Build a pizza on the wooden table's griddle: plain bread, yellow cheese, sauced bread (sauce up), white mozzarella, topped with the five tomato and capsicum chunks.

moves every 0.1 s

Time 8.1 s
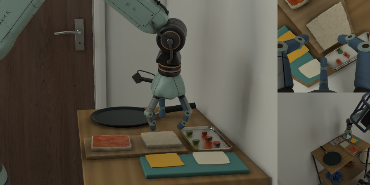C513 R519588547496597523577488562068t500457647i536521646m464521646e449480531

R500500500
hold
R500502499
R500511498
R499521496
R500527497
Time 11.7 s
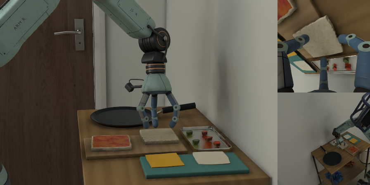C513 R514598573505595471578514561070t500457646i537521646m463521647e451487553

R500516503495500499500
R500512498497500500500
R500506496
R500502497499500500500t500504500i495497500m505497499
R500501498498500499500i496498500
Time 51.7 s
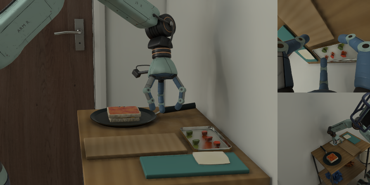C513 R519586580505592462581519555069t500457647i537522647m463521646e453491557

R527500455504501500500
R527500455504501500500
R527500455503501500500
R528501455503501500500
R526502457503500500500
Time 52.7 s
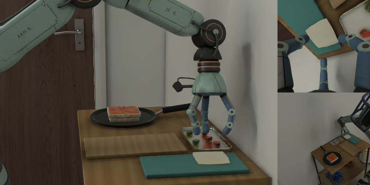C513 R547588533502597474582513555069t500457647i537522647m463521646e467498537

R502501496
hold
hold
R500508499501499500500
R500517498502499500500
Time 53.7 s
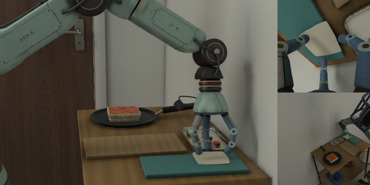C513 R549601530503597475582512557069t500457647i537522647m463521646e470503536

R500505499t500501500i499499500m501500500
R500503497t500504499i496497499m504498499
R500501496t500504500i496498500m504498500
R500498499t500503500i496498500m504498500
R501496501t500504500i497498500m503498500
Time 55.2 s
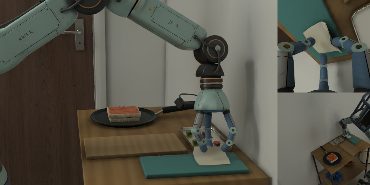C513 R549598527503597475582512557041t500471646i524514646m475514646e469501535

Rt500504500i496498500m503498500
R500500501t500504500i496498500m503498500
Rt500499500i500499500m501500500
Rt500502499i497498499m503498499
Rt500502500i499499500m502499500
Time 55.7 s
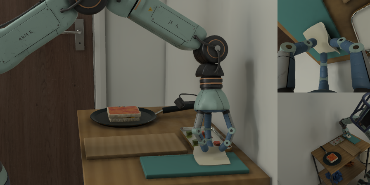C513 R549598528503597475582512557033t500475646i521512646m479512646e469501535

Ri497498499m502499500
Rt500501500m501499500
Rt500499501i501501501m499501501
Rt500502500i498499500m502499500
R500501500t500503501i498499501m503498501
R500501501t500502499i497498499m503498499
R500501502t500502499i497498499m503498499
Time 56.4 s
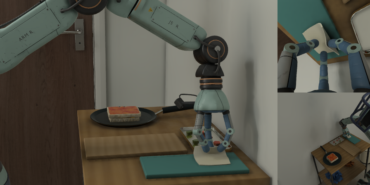C513 R549598528503597475582512557023t500479646i517510646m483510646e469502535

R500501502t500505500i496498500m504498500
R500501501t500503501i497499501
R499501501t500503501i497499501
R499501501t500504500i496498500m504498500
R500501501t500505500i496497500m504498500
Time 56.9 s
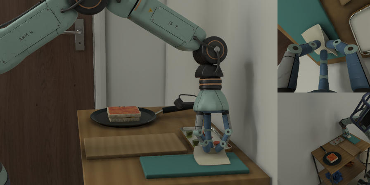C513 R549599529503597475582512557013t500485647i512507647m488507646e469502535

Rt500505500i496497500m504497500
R500499499t500505500i496497500m504497500
R500493497499500500500t500505500i495497500m504497500
R501486494497500500500t500505500i495497500m504498500
R501480492497500500500t500506500i495497500m505498500
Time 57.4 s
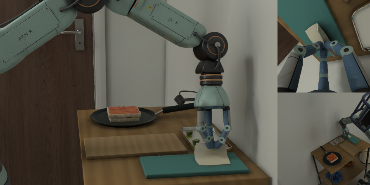C513 R549595527503596472581514556003t500491648i509505648m491505648e469501535

R501477491496500500500t500507499i493496499m506497499
R501472490495500499500t500508499i497497498m507496499
R501468490495500499500t500503498m508496498
R500473491496500500500t500507496i490493494m508496495
R500481493497500500500t500507496i489492495m508496495
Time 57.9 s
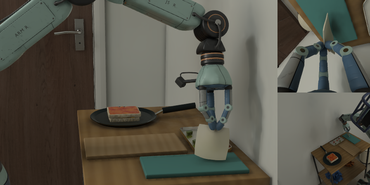C513 R549580521504594465582517555000t500493648i509506649m494503648e465496534

R501490496
hold
hold
hold
hold
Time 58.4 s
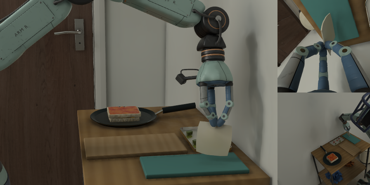C513 R549578521504593464582518555000t500493648i508506650m493502648e465495534

hold
hold
hold
hold
hold
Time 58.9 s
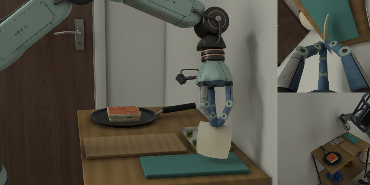C513 R549578521504593464582518555000t500493648i508506650m493502648e465495534

hold
hold
hold
hold
hold
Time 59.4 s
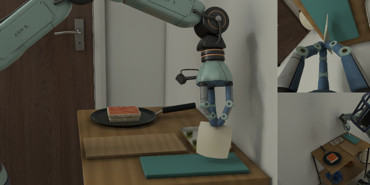C513 R549578521504593464582518555000t500493648i508506650m493502648e465495534

hold
hold
hold
hold
hold
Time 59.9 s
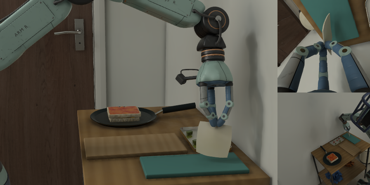C513 R549578521504593464582518555000t500493648i508506650m493502648e465495534

hold
hold
hold
hold
hold
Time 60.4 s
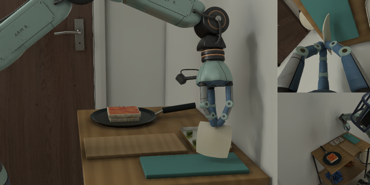C513 R549578521504593464582518555000t500493648i508506650m493502648e465495534

hold
R493496512
R484492524
R478489535499500500500
R474488541
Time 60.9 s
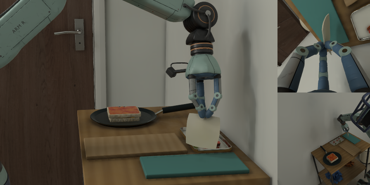C513 R542575532504593464582518555000t500493648i508506650m493502648e460491538

R472487544
R472488543499499500500
R472491544
R472494544
R472497545500500501500
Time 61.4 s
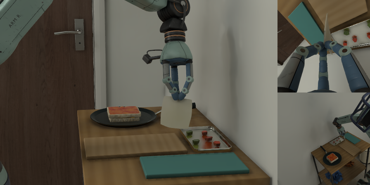C513 R526570557505593462581518556000t500493648i508506650m493502648e450483546

R472499544
R471500544499499500500
R471501544
R472501545
R471501545500500501500
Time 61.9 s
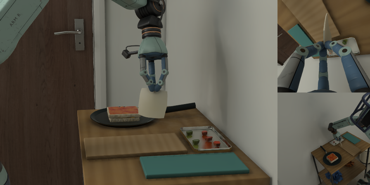C513 R510570581506592461580519556000t500493648i508506650m493502648e444482554

R471500544
R471500544500499500500
R473501543500499500500
R474501540
R477501536499500501500
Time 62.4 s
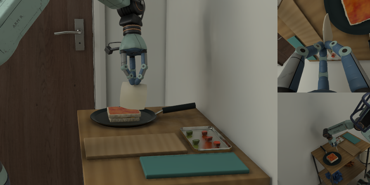C513 R495570604506592460580520557000t500493648i508506650m493502648e440485565

R479502531
R483506526500500500500
R487509522
R492516515
R496521510
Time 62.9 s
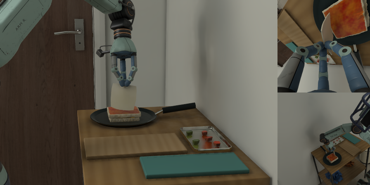C513 R488576616506591459580520557000t500493648i508506650m493502648e439489573

R497522515499499500500
R497520523498500500500
R497520524497500500500
R498520520497500499500
R498519516498500499500
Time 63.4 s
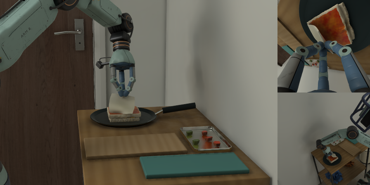C513 R486587627506589455580522556000t500493648i508506650m493502648e441501584

R498517513498500500500
R498516509
R499514506t500507497m507498496
R500508503500500499500t500502498i495497496m502500497
R500502501t500492498i504502497m493506498
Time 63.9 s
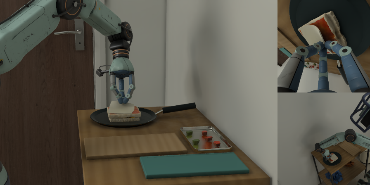C513 R486594631507588454580523556001t500492648i509506649m493502647e442508590

Rt500485498i511505497m488509499
Rt500485499i512506498m487509500
hold
Rt500497500i504503500m496502500
Ri501501500
Rt500498500i502501500m498501500
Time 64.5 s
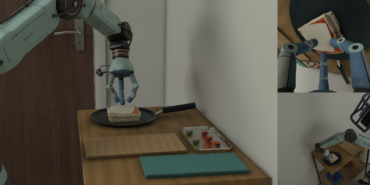C513 R486593631507588454580523556030t500477646i520512646m480511646e442507590

R500499501
R500498502
R499496504502500501500
R499495506503500501500
R500497504502500500500
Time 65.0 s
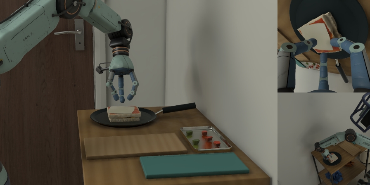C513 R485592633506590456580522556034t500475646i522512646m478512647e442507589

hold
R500500500
hold
R500498499m501500500
R504488497501500500500t500503499i497498499m504498499
R510478492502500500500t500502500i498499500m502499500
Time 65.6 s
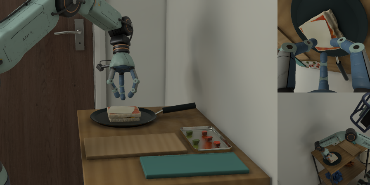C513 R487588632506590457580521557031t500476646i521512646m480512646e442506588

R521479483504500501500t500502500i497498499m503498499
R532487474506500501500t500499500i501501500m499500500
R539494469508500501500t500502499i497499499m503498499
R540498467508500501500t500500501i500500501m499501501
R540499467508500501500t500500501i500500501
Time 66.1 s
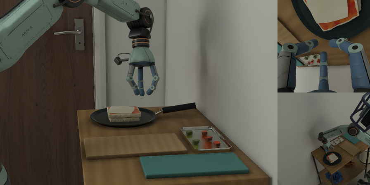C513 R505583617504595469579515559028t500477646i519511646m481511646e448498576

R540499467508500501500m499501501
R540500467508499501500
R541500467508500501500
R541500467508500501500
R541501467508500501500
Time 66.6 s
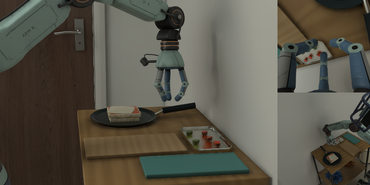C513 R527583600502599484579508561029t500477647i520511647m480511647e457498564

R540504467507500500500
R539508468507500500500
R537514470507500501500
R535519471507500501500
R528519477506500500500
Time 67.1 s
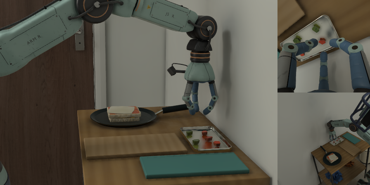C513 R548590583500600497579502561029t500477647i520511647m480511647e469508554

R520515483504500500500
R510508491
hold
R500500500500500499500
hold
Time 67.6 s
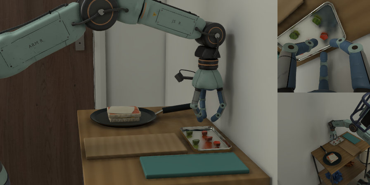C513 R552593580500600500579500562029t500477647i520511647m480511647e472512552

hold
R500510501t500499500i502501500m498501500
R499519501
R500522501t500499500
R500521501
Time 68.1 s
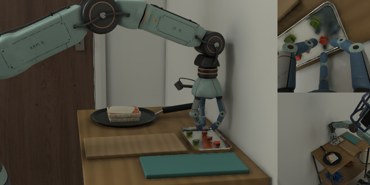C513 R552600581500600500579500562032t500476647i521512647m479512647e473515552

R500517500
R500512500
R500507500
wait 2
R500502500
R500500500t500505500i496498500m504498500
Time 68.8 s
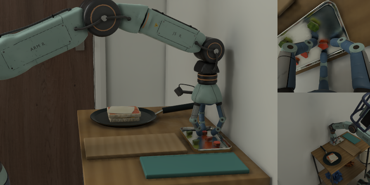C513 R552604581501600500579500562033t500476647i521512646m479512647e474516553

hold
Rt500505500i496498500m505497500
Rt500505500i496498500m504497500
Ri496498500m504497500
Rt500501499i499499499m501499499
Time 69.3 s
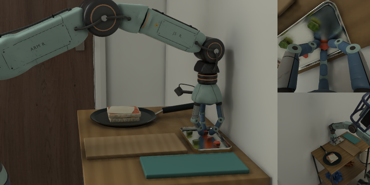C513 R552604581500600500579500562020t500483647i516510647m484509647e474516553

Rt500503499i497498499m503498499
Ri497498499m503499499
hold
hold
hold
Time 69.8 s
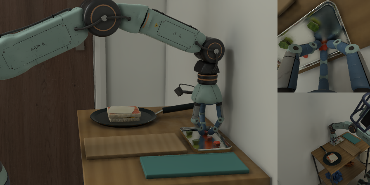C513 R552604581500600500579500562015t500485646i514508646m487508646e474516553

R500491500
R500481500
R500479500
R500482500
R500489500
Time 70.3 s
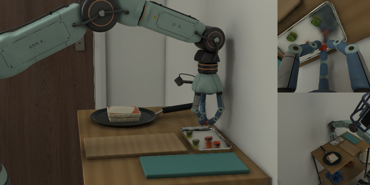C513 R552596581501600500579500562014t500485646i514508646m487508646e473513552

hold
hold
hold
hold
R489496507
R478491515
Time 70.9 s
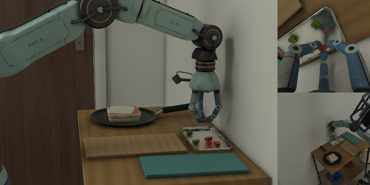C513 R548594583500600500579500562014t500485646i514508646m487508646e471511552

R468487521
R462486525
R458487528
R457490528
R457493527
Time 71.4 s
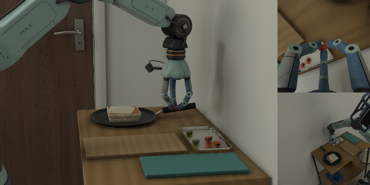C513 R526588597501600500579499562014t500485646i514508646m487508646e458495556

R457496528
R457498528
R457499528
R457500528
R456500529
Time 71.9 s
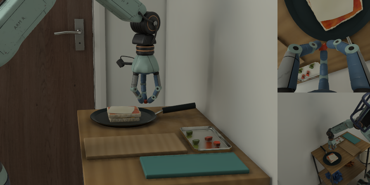C513 R505587611501600500579499562014t500485646i514508646m487508646e446486560

R457500528
R459502527
R467511521
R477520515
R489521507
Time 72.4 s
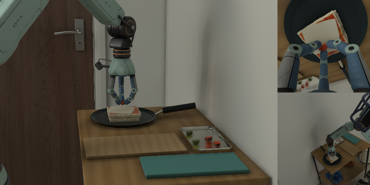C513 R485593623501600500579500562014t500485646i514508646m487508646e440485565

R497515502
R500508500t500499500i501500500m500500499
R500502500t500495500i503502500m497502500
R500499500t500493501i505503501m495503501
Rm495503501
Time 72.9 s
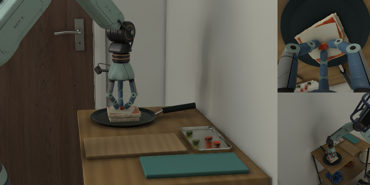C513 R484596624500600500579500562023t500480647i517510646m484510646e441486566

Rt500497500
hold
R501498499t500499500i502501500m498501500
R506489495t500499500i501501500
R513481489
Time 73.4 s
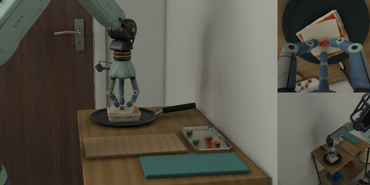C513 R485594623500600500579500562028t500478647i519511647m481511647e441485565

R524485480
R534494472
R539499468
R540500467
R540500467
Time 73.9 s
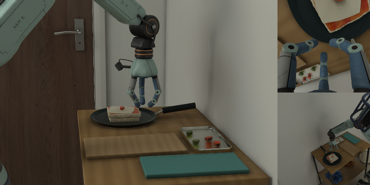C513 R506590606500600500579500562029t500477647i519511647m480512647e446486559

R539501467
R539501467
R540500467
R540500467
R539500468
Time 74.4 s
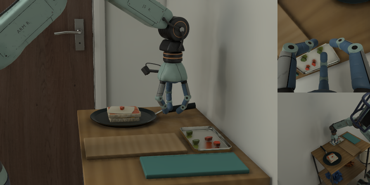C513 R528590588500600500579500562029t500477647i519511647m480512647e456492553

R538502468
R539503467
R539504468
R538505469
R530506474
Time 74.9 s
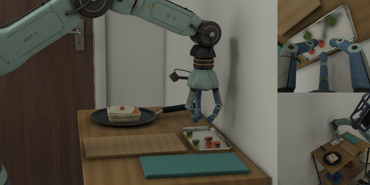C513 R549592571500600500579500562029t500477647i519511647m480512647e468504547

R521505481
R511503491
hold
R500500500
hold
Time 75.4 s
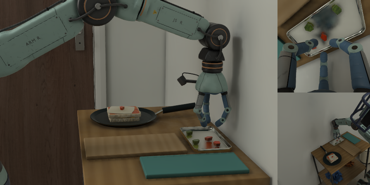C513 R553593567500600500579500562029t500477647i519511647m480512647e472509545

R500501500
R501508501
R501516500
R501521500
R501521500
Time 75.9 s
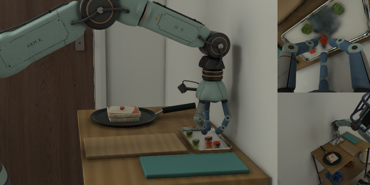C513 R553599567500600500579500562029t500477647i519511647m480512647e473511546

R501517500
R500512500
R500507500
hold
hold
Rt500505500i496498500m504498500
